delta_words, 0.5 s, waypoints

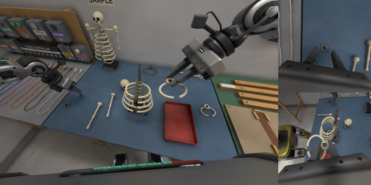R 108 219 221, -64 77 -8, -12 0 99, 26. L -360 409 326, 9 97 24, 94 0 -33, 46. Base. Head -4 53. Camera 472, 0 80 60, 100 0 0

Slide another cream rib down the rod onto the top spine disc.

R left 86 up 57 away 40 cw 18 close 26 L right 0 B500500500 E500500
